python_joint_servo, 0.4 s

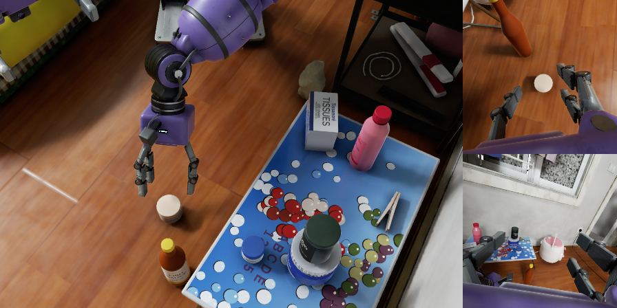R joints 12 48 7 126 -55 14 -87, 564 -196 499, 78 62 -11, 62 -78 1, 128. L joints 57 9 -40 70 -18 -53 -126, 586 -83 108, 52 -8 -85, -16 -99 -1, 80. Torso joints 27. Camera 1033 41 964, -51 1 -86, 3 100 -1
right.servo_j([0.201, 0.845, 0.125, 2.200, -0.956, 0.238, -1.519])
right.gripper.move(0.128)
left.servo_j([1.003, 0.162, -0.691, 1.225, -0.309, -0.928, -2.204])
left.gripper.move(0.080)
torso.move(0.027)

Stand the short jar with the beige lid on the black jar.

right.servo_j([0.201, 0.844, 0.126, 2.200, -0.956, 0.240, -1.520])
left.servo_j([1.026, 0.152, -0.693, 1.150, -0.303, -0.873, -2.192])
